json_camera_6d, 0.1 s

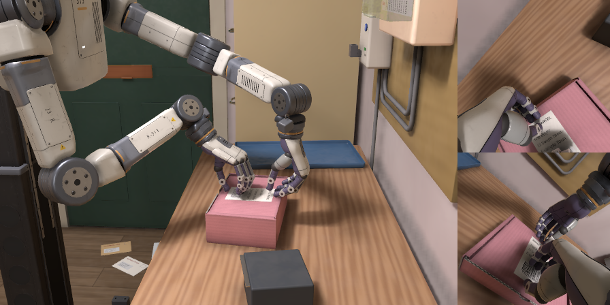R 13 86 1171, 6 96 29, 98 0 -21, 26, tips 16 29 123, 21 70 125, 4 69 125, -12 65 122, -28 67 109. L 112 89 1137, -57 72 40, -79 -61 -2, 7, tips 15 -36 124, 21 -57 125, 4 -57 125, -13 -59 122, -28 -61 109. Base. Camera 1331, -2 -94 -34
{"right": {"position": [0.013, 0.086, 1.171], "rotation": [0.205, -0.294, 0.934, 0.977, 0.001, -0.214], "gripper": 0.026, "thumb": [0.016, 0.029, 0.123], "index": [0.021, 0.070, 0.125], "middle": [0.004, 0.069, 0.125], "ring": [-0.012, 0.065, 0.122], "little": [-0.028, 0.067, 0.109]}, "left": {"position": [0.112, 0.089, 1.137], "rotation": [-0.228, 0.331, -0.916, -0.793, -0.609, -0.023], "gripper": 0.007, "thumb": [0.015, -0.036, 0.124], "index": [0.021, -0.057, 0.125], "middle": [0.004, -0.057, 0.125], "ring": [-0.013, -0.059, 0.122], "little": [-0.028, -0.061, 0.109]}, "base": [0.000, 0.000, 0.000]}

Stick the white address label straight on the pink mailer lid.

{"right": {"position": [0.013, 0.086, 1.169], "rotation": [0.205, -0.284, 0.937, 0.978, 0.018, -0.209], "gripper": 0.024, "thumb": [0.016, 0.028, 0.123], "index": [0.021, 0.067, 0.124], "middle": [0.004, 0.069, 0.125], "ring": [-0.012, 0.065, 0.122], "little": [-0.028, 0.067, 0.109]}, "left": {"position": [0.115, 0.095, 1.140], "rotation": [-0.228, 0.330, -0.916, -0.790, -0.613, -0.024], "gripper": 0.017, "thumb": [0.015, -0.035, 0.124], "index": [0.022, -0.063, 0.126], "middle": [0.004, -0.072, 0.130], "ring": [-0.013, -0.059, 0.122], "little": [-0.028, -0.061, 0.109]}, "base": [0.000, 0.000, 0.000]}
